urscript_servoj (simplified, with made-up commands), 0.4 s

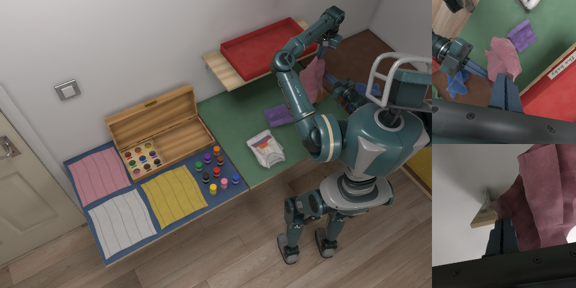R joints 6 11 -31 117 -11 -31 22, 513 -31 288, 91 41 -5, -41 91 -1, 2. L joints 112 18 -90 76 109 -102 18, 489 61 460, 0 1 -100, 67 74 0, 2. Torso joints 463. Base. Camera -598 735 1570, 53 -10 -84, -17 -99 2
right: servoj([0.1004, 0.1973, -0.5451, 2.0498, -0.1982, -0.5455, 0.3824])
right: rq_move(251)
left: servoj([1.9566, 0.3107, -1.5677, 1.3302, 1.9022, -1.7816, 0.3161])
left: rq_move(251)
set_torso([0.463])
set_base([0.000, 0.000, 0.0000])

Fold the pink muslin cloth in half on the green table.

right: servoj([0.1332, 0.2557, -0.5618, 2.1057, -0.1326, -0.6582, 0.3910])
right: rq_move(255)
left: servoj([1.9579, 0.3239, -1.5612, 1.3709, 1.9007, -1.7737, 0.3175])
left: rq_move(255)
set_base([0.000, 0.000, 0.0001])
